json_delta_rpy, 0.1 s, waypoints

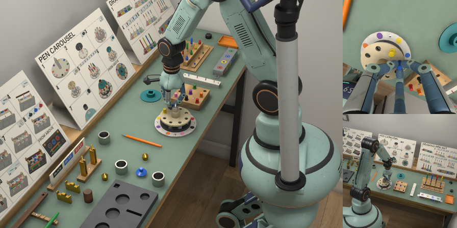R 342 -147 67, 0 0 -100, -6 -100 0, 8, tips 0 -12 146, 10 5 146, -11 6 146. Base. Camera -34 1311 1187, 20 -77 -61, -97 -25 0

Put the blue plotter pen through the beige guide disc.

{"arm": {"position": {"x": 0.0, "y": 0.0, "z": -5.0}, "grip": 0.00, "thumb": {"thumb_x": 0.0, "thumb_y": 5.1, "thumb_z": -2.2}, "index": {"index_x": -7.4, "index_y": -3.2, "index_z": -3.8}, "middle": {"middle_x": 5.9, "middle_y": -4.7, "middle_z": -3.9}}, "base": {"forward": -0.4, "left": 0.1, "turn_left": 0.0}}
